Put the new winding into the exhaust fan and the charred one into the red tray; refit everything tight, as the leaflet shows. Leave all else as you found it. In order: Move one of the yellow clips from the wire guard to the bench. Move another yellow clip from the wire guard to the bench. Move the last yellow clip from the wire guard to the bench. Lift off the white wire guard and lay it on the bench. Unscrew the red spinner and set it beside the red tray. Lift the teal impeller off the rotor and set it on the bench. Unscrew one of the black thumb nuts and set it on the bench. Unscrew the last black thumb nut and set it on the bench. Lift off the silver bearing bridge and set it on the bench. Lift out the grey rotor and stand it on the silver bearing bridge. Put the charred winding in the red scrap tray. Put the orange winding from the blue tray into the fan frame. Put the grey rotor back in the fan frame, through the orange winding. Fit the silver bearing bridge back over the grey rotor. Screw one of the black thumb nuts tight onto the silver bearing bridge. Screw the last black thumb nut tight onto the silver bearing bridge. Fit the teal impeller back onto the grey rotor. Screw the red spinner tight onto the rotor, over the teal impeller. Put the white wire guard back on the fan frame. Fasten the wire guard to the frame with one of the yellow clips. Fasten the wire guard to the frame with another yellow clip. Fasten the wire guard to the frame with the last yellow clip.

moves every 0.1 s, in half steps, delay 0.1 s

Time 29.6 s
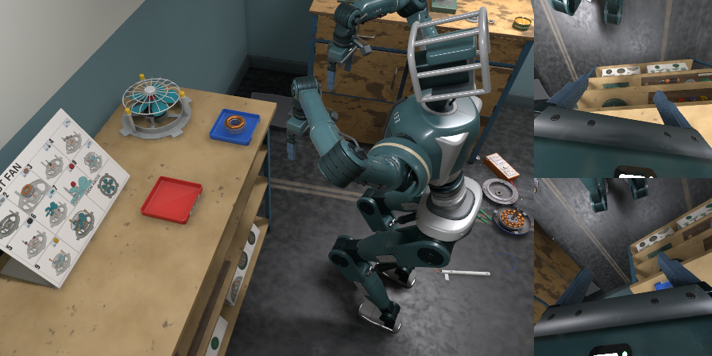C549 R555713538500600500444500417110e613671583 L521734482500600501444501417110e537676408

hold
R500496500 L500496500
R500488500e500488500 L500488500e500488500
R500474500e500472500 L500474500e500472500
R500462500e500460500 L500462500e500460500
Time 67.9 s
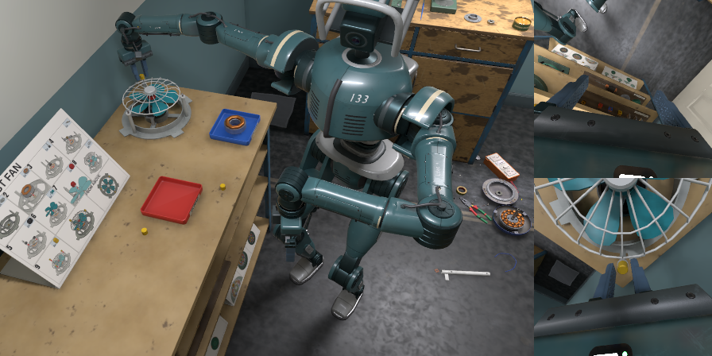C549 R378743587500600500421500438026e451684571 L508735399500600500494500400110e578679370

hold
hold
R498498499
R498496499
R498492499
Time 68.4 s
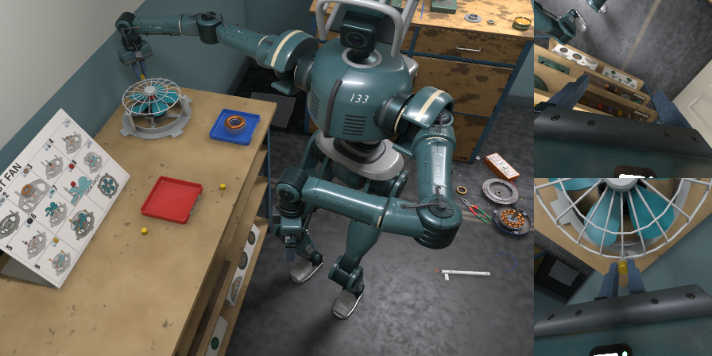C549 R378743587500600500422500438016e451685571 L508735399500600500494500400110e578679370

R498486499
R500478500
R500478500
R500478500
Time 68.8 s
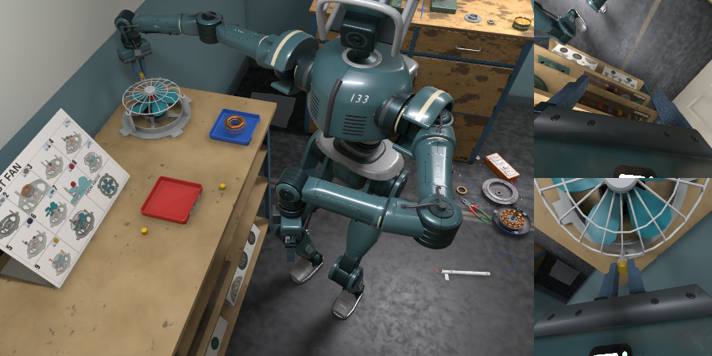C549 R378740587500600500422500438016e451684571 L508735399500600500494500400110e578679370

R502486501
R500494500
hold
hold
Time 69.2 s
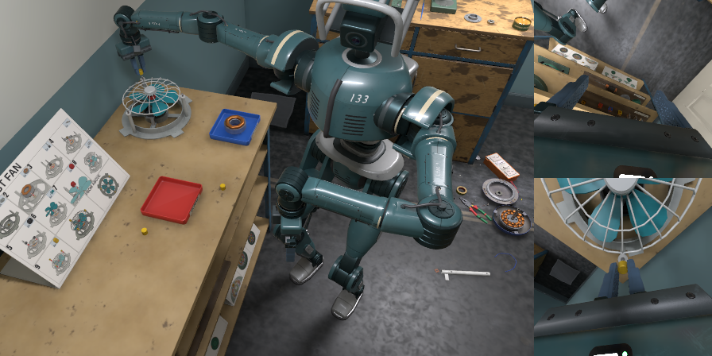C549 R378737587500600500421500438016e451684571 L508735399500600500494500400110e578679370

R506484482
R512468463
R522466439
R530478420
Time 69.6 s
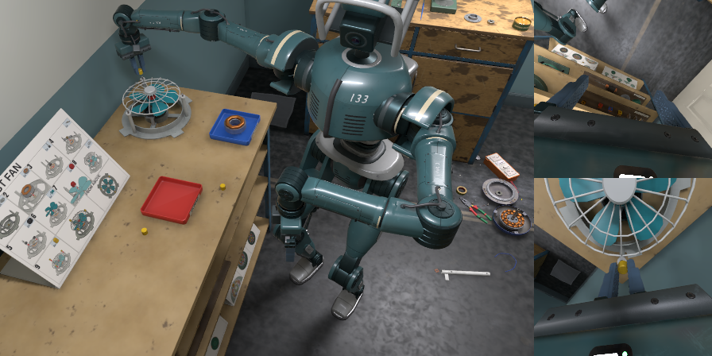C549 R379734583500600500421500438016e453683573 L508735399500600500494500400110e578679370

R533490411498500499500
R532494412
R530498416
R530500416
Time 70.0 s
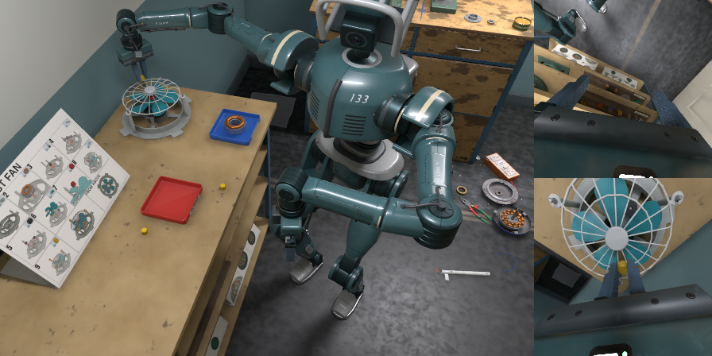C549 R385730566500600500421500438016e459681579 L508735399500600500494500400110e578679370

R530504416
R532506412
R535508404
R535510400
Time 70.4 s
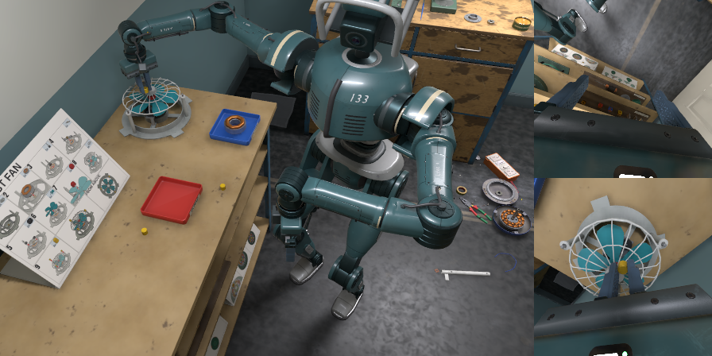C549 R391731549500600500421500438016e460680580 L508735399500600500494500400110e578679370

R531512411
R527514426
R523526437
R520542442
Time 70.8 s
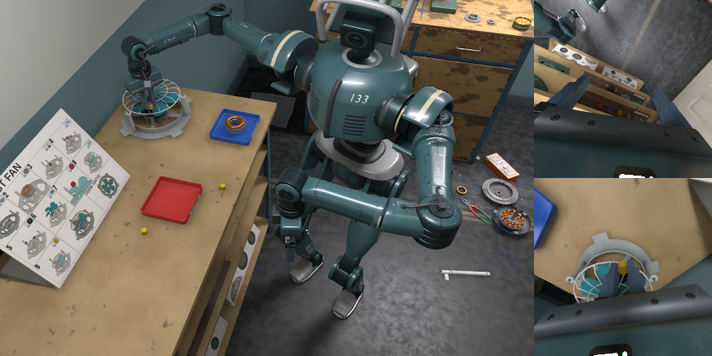C549 R398733530500600500421500438016e457681577 L508735399500600500494500400110e578679370

R520562445
R521576443499502502500
R522586441
R521586443
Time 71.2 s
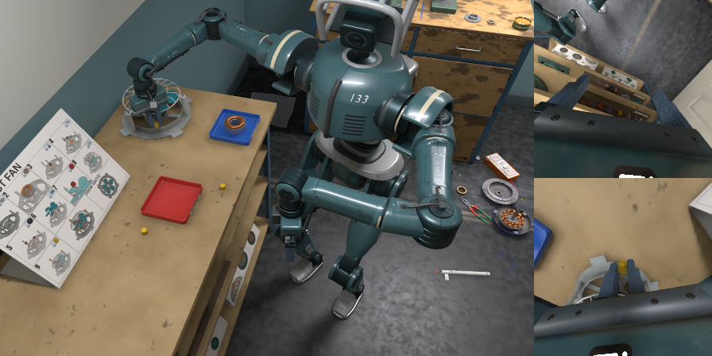C549 R402745518500600500421500439016e453683573 L508735399500600500494500400110e578679370

R516578452
R513566466
R506550482
R503536495
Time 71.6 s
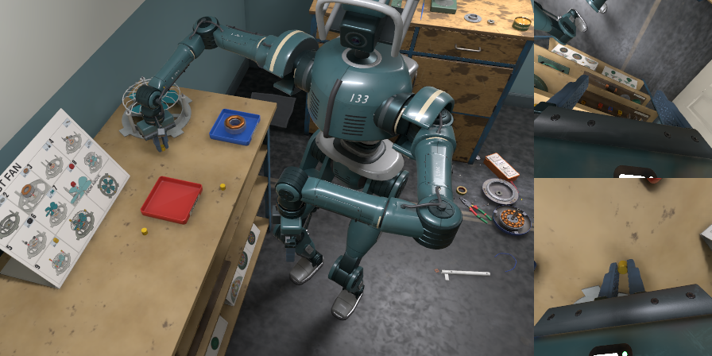C549 R405761508499600500421499439016e448687567 L508735399500600500494500400110e578679370

R500524500
R500516500
R500508500
hold
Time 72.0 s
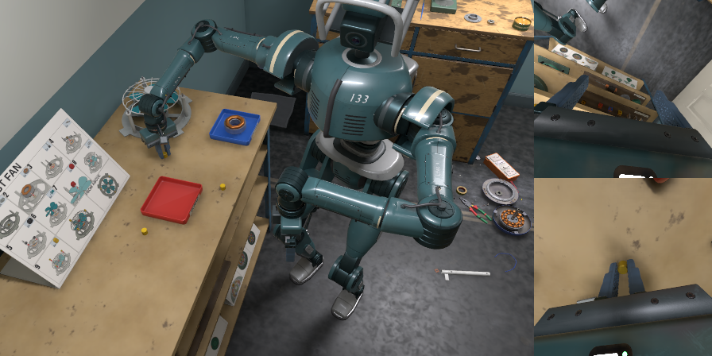C549 R406767507499600500421499439016e447689566 L508735399500600500494500400110e578679370

hold
R500502500500500500511
hold
hold
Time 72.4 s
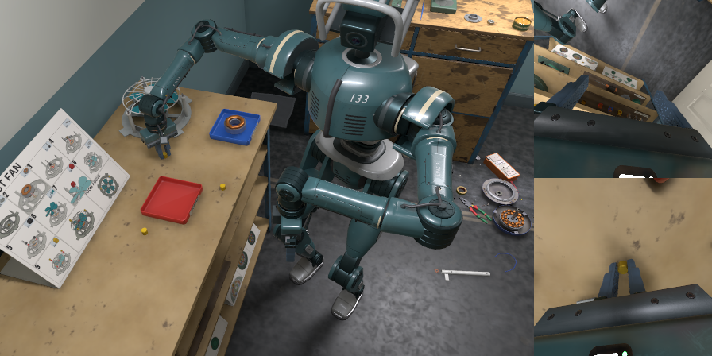C549 R406768507499600500421499439021e447689566 L508735399500600500494500400110e578679370

hold
R500490500
R500474500
R498458503500496500529
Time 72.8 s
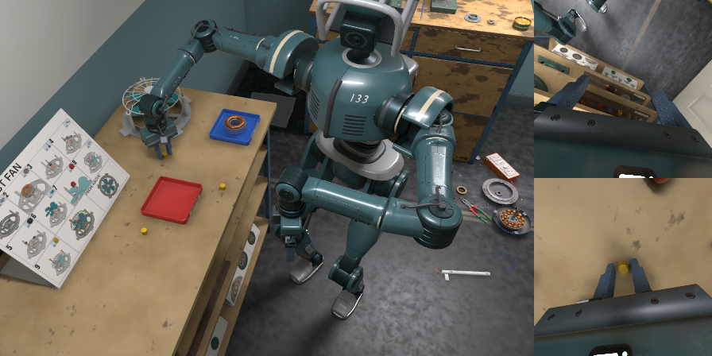C549 R406767507499600500421499439027e447689566 L508735399500600500494500400110e578679370

R496448511500492500500
R494436522500488500500
R490420533500486500500
R487414543501486498500
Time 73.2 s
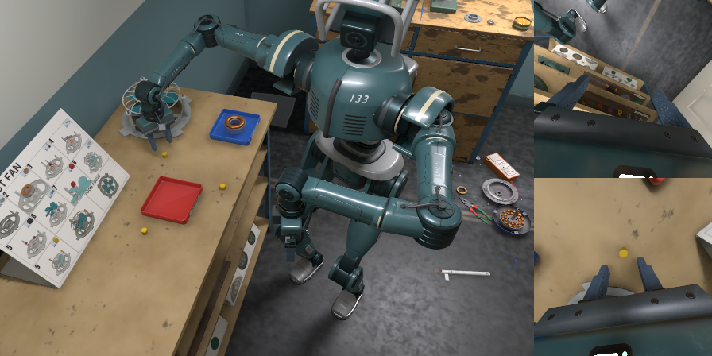C549 R405755511499600499425499434052e450686569 L508735399500600500494500400110e578679370

R486416545501486498500
R487432543500486500500
R490450538500486500500
R488466544500486500500
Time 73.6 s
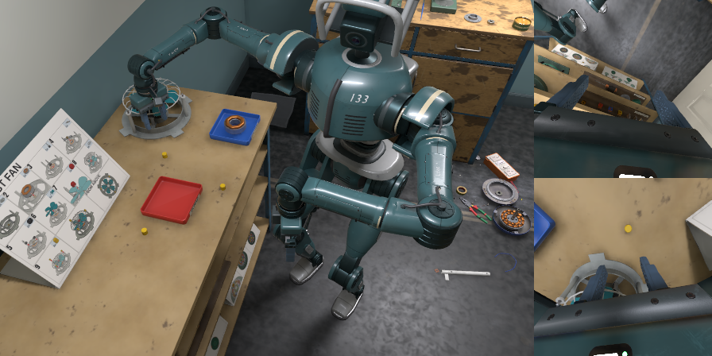C549 R402739520499600499432499427056e454682574 L508735399500600500494500400110e578679370

R482474559500486500500
R477480575500488500500
R475484583500488500500
R477486584500486500500
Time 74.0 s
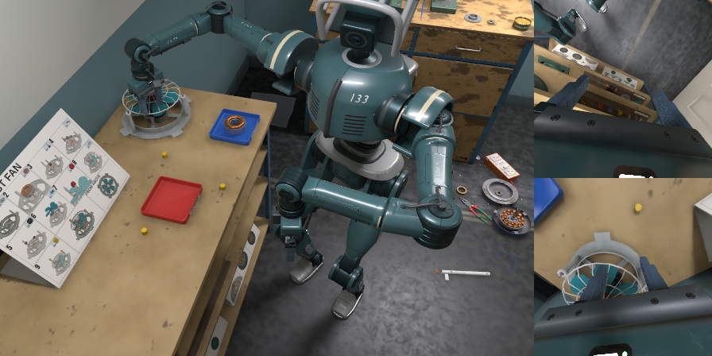C549 R399733533499600499439499420056e458680578 L508735399500600500494500400110e578679370

R476488581500486500500e517496515
R476488581503486499500e513498510
R475488587503486499500e511500509
R476492581502486501500
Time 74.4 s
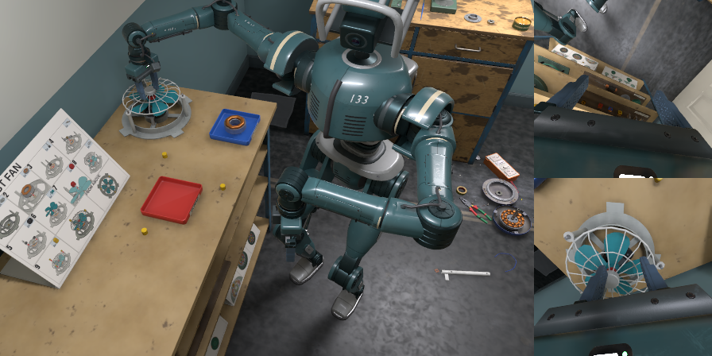C549 R394731550500600499448499415056e462678582 L508735399500600500494500400110e578680370

R482502563500488500500
R490514538500490500500
R495522516
R500520504
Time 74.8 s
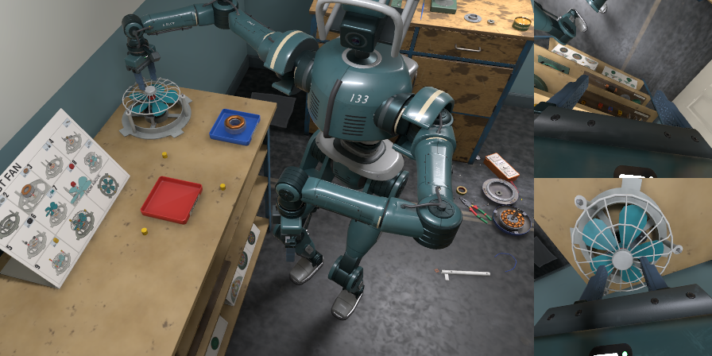C549 R390732561500600499455499411056e463678582 L508735399500600500494500400110e578679370

R501512498
hold
hold
hold
R500508500
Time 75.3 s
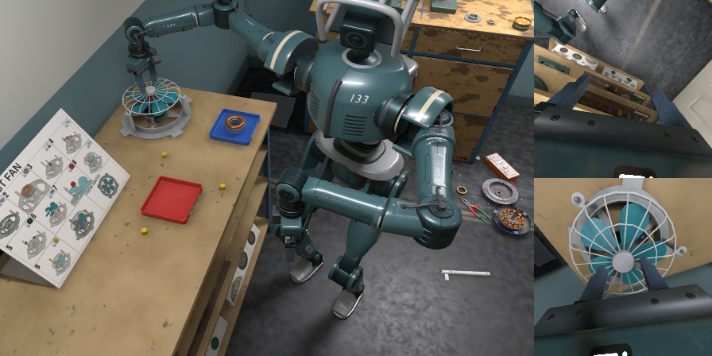C549 R390734561500600499455499411056e463678583 L508735399500600500494500400110e578679370

R498516499502500501493
R498522499
R500520500
R500514500
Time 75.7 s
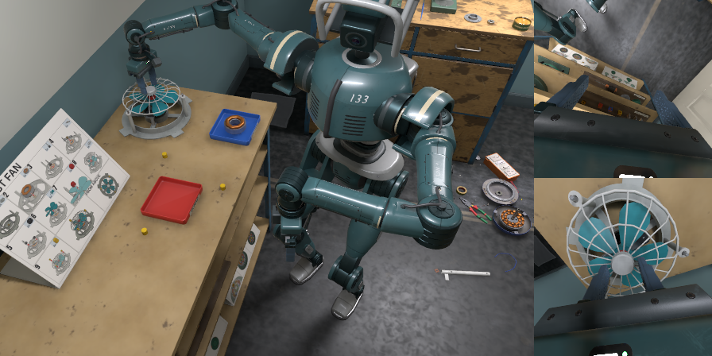C549 R390737561499600500455500411049e463678582 L508735399500600500494500400110e578679370

hold
hold
R500500500500500500460
R500500500500500500460
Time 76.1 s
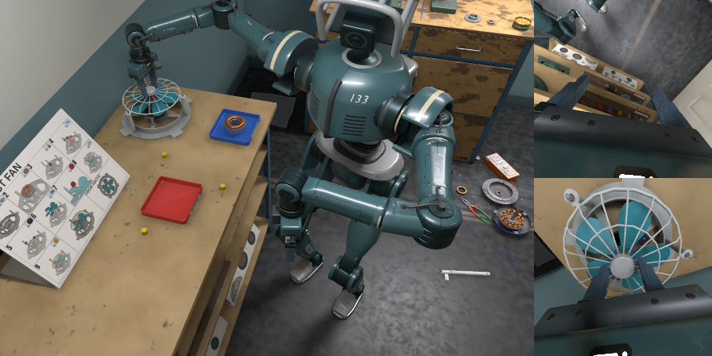C549 R390739561499600500455500411049e463678582 L508735399500600500494500400110e578679370

R500500500500500500460
R500500500500500500461
hold
R500498500
R500494500
R500486500
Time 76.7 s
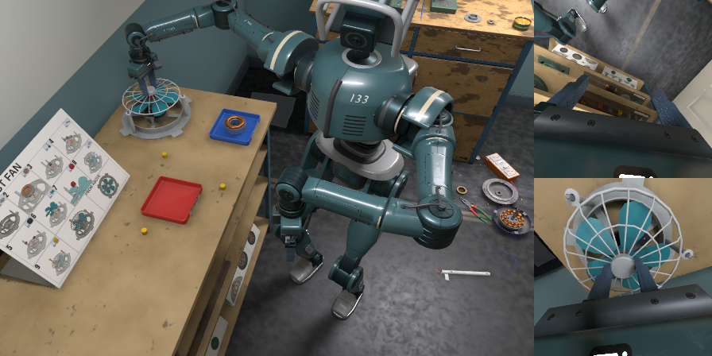C549 R390739561499600500455500411039e463678582 L508735399500600500494500400110e578679370

R500480500
R500474500
R500468500
R500466500
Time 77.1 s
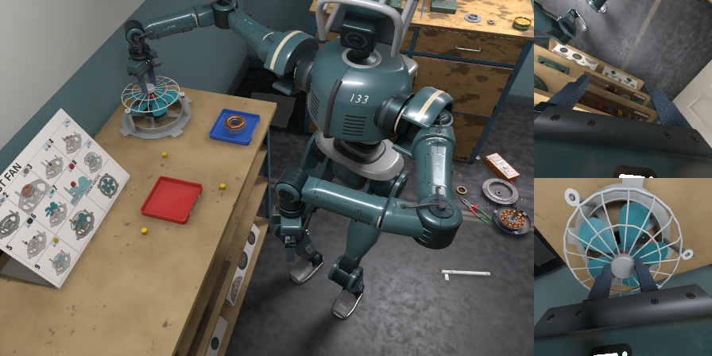C549 R390735561499600500455500411039e463678582 L508735399500600500494500400110e578679370

R502470501
R502482501
hold
hold
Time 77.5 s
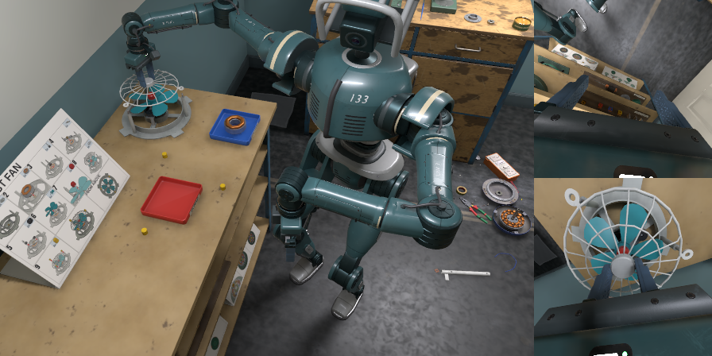C549 R390730562499600500455499411039e463677583 L508735399500600500494500400110e578679370

hold
R504480481
R511462460
R521466429
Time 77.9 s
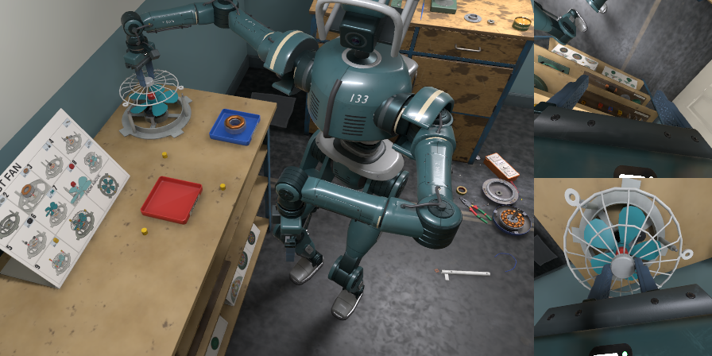C549 R391727559499600500455499411039e463677582 L508735399500600500494500400110e578679370

R527482405
R531494395
R531498395
R531500398
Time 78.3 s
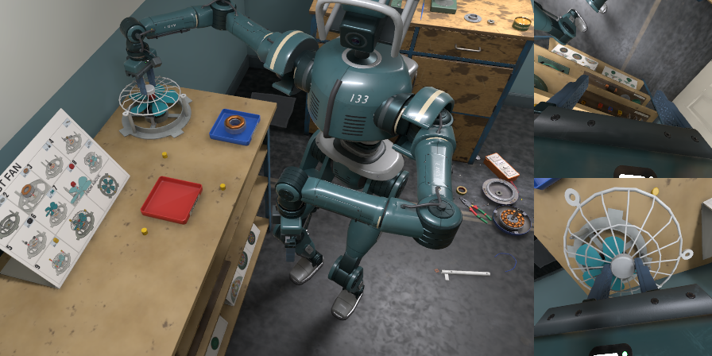C549 R396724540499600500455500411039e461678580 L508735399500600500494500400110e578679370

R532502396
R531504398
R529506399
R530510400
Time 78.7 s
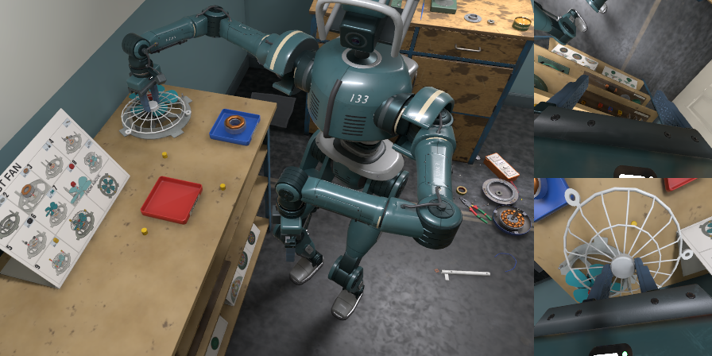C549 R403724519499600500455500411039e454681575 L508735399500600500494500400110e578679370

R530514400
R530516400e461520447
R530518400e462518441
R529516399e463516432
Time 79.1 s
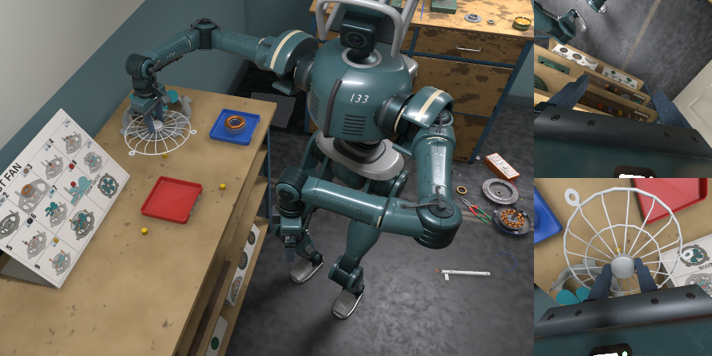C549 R409727498499600500455500411039e446686564 L508735399500600500494500400110e578679370

R530518400
R531518398498500499500
R530518400
R530516400
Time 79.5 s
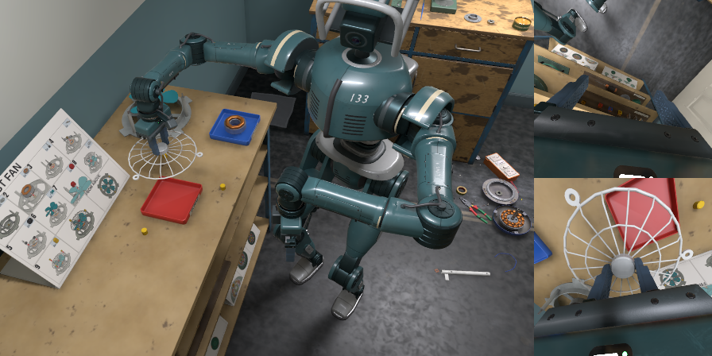C549 R415731477500600500455500411039e439690549 L508735399500600500494500400110e578679370

R530516400
R530518400
R529518399
R529518399
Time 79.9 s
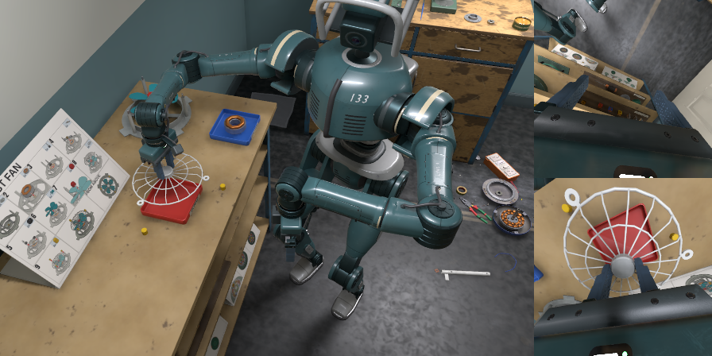C549 R421735456500600500455500411039e435695531 L508735399500600500494500400110e578679370

R530516400
R530516400
R530518400
R530518400
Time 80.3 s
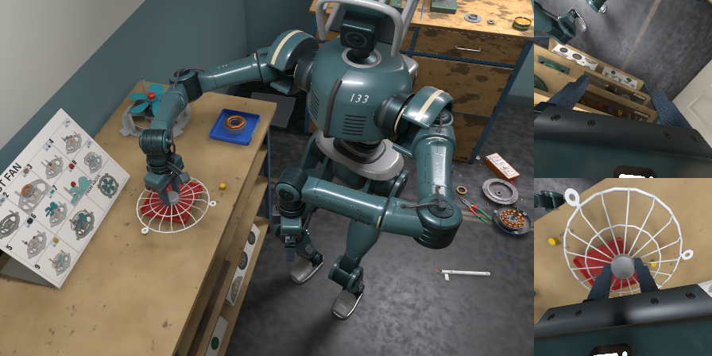C549 R427739435500600500455500411039e436697511 L508735399500600500494500400110e578679370

R530518400
R529516399
R528520403
R526530416
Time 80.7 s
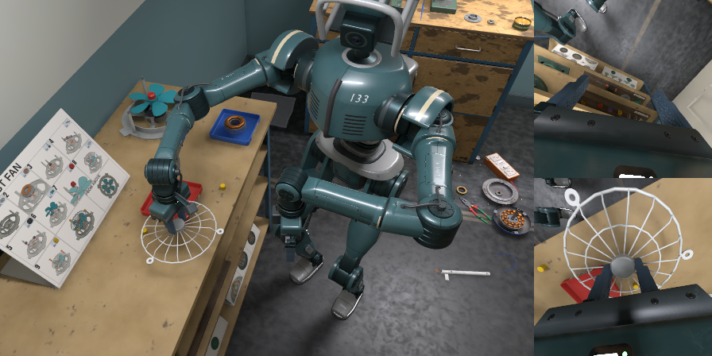C549 R434743414500600500455500411039e442698490 L508735399500600500494500400110e578679370

R521542429
R514562452
R506576473
R501566491
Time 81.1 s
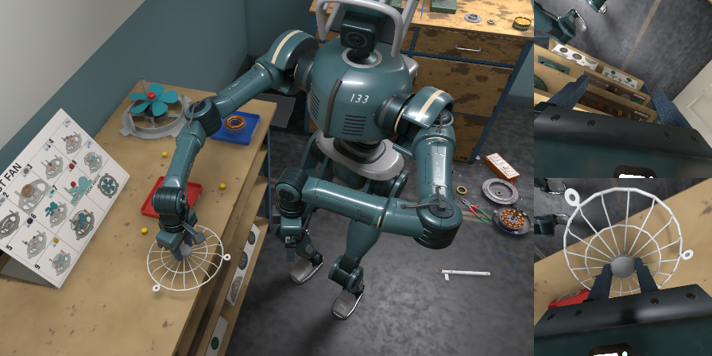C549 R438753401500600500455500411039e451699475 L508735399500600500494500400110e578679370

R499544497
R499524502
R499516502
R499508502
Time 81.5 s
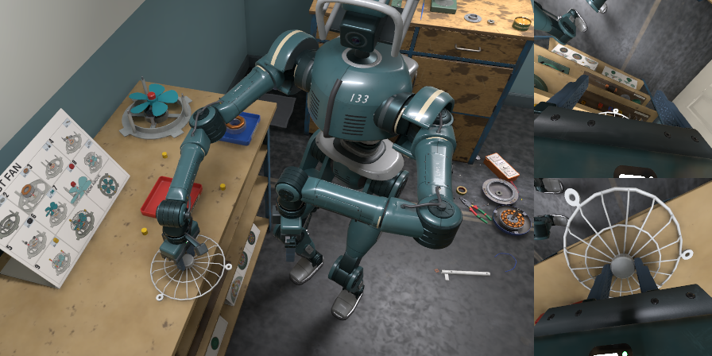C549 R438762400500600500455500411039e454703473 L508735399500600500494500400110e578679370

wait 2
R500502500
R500500500500500500510
R500500500500500500508
hold
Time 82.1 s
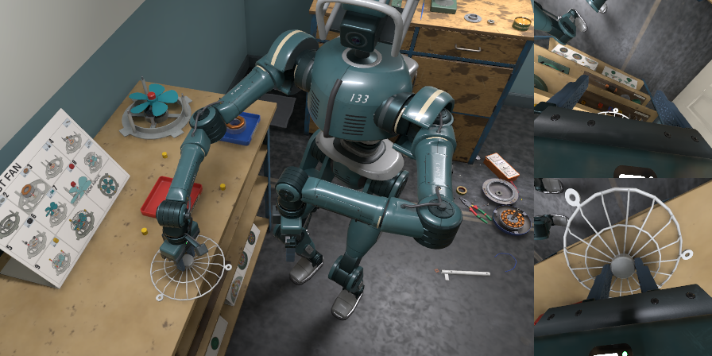C549 R438762400500600500455500411044e454703473 L508735399500600500494500400110e578679370

hold
R500498500
R500486500
R500472500
R500468500
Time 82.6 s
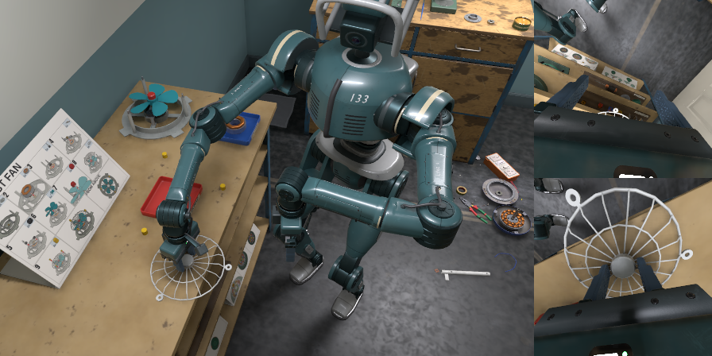C549 R438762400500600500455500411047e454703473 L508735399500600500494500400110e578679370

R500472500
hold
R500494500
hold
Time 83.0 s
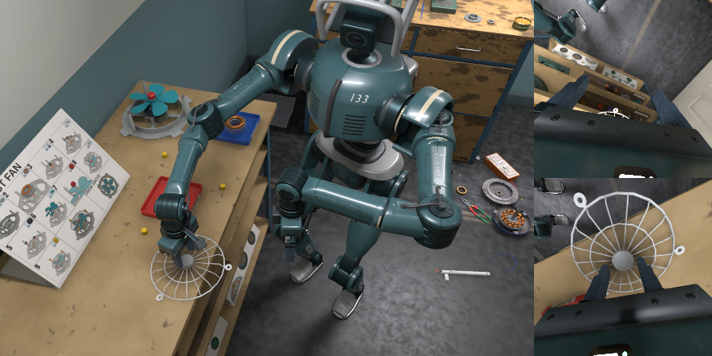C549 R438756400499600500455500411047e453701474 L508735399500600500494500400110e578679370

hold
B500500497
B500499489
B501498478
B502497466
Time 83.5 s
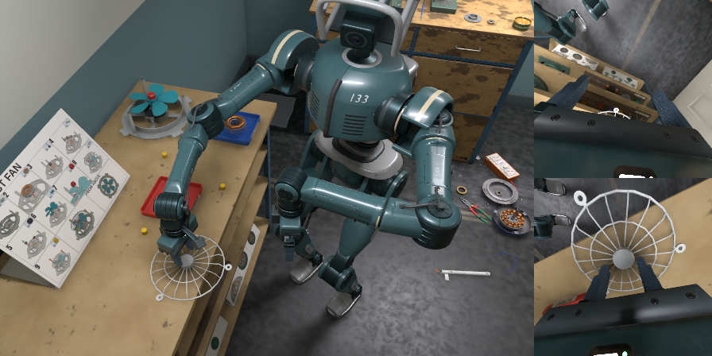C549 R437756401499600500454500411047e453701475 L507735399500600500493500400110e577679370

B502497454
B502496444
B503495435
B503495429
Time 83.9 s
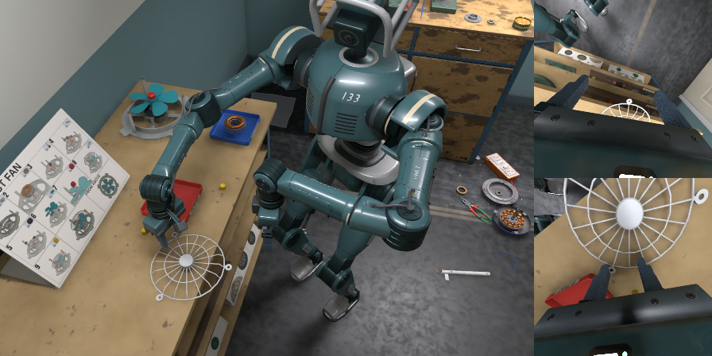C549 R425756418499600500443500418047e450701489 L495735407500600500481500402110e560679370

B503495423
B503494420
B503493418
B503494419
